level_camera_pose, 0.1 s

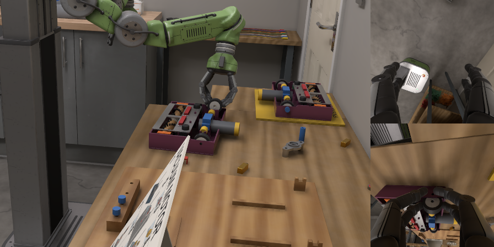R 114 473 1470, -13 92 -36, 98 7 -18, 10, tips 18 -16 143, 18 10 142, -18 27 146, -18 -26 146. L -235 439 2175, 0 100 0, 96 0 29, 126, tips 18 74 147, 18 -74 147, -18 -74 147, -18 74 147. Base. Camera 524, 1 35 94, 100 -4 0
R528618618487592464598507482010t500500500i500500500m500500500r500500500 L441610794500600500596500529126t500500500i500500500m500500500r500500500 B500500500

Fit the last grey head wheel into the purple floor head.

R529620618487593465598507482015t500501500i500499499m500482495r500518494
